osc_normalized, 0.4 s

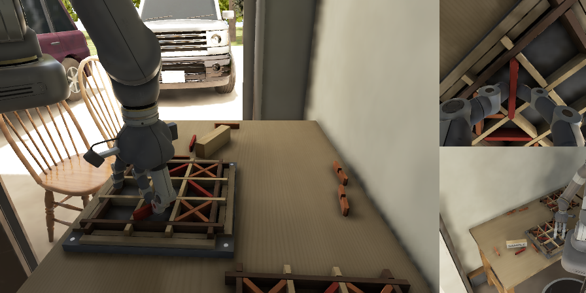R 232 -315 62, 0 4 -100, -10 99 4, 6, tips 0 -16 176, 30 107 170, 0 13 178, -30 115 165. Base. Camera 92 -755 396, 51 74 -44, 82 -58 -3

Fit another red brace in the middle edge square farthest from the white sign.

[0.013, 0.002, -0.060, 0.002, 0.051, 0.002, 1.00, 0.000, 0.000, 0.000, 0.000, 0.000, 0.000, 0.000, 0.000, 0.000, 0.000, 0.000, 0.000, 0.000, 0.000, 0.000]
